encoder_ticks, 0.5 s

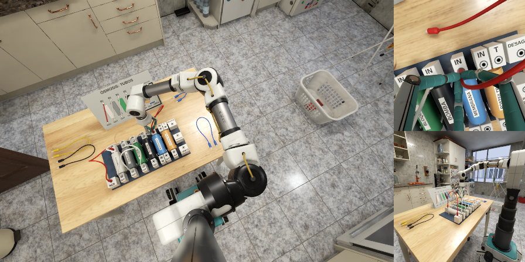R joints 97 13 -116 79 -80 67 22, 530 47 106, 0 -1 -100, -75 -67 0, 1, tips 0 -5 199, 8 4 199, -7 2 197. Torso joints 382. Base. Camera 47 -29 1121, 32 -16 -93, -44 -90 0
3147,2193,732,2950,1134,2815,2296,1,0,-5,199,8,4,199,-7,2,197,382,0,0,2048

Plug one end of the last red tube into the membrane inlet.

3146,2194,732,2952,1134,2813,2297,17,0,-15,200,13,7,199,-13,8,199,382,0,0,2048
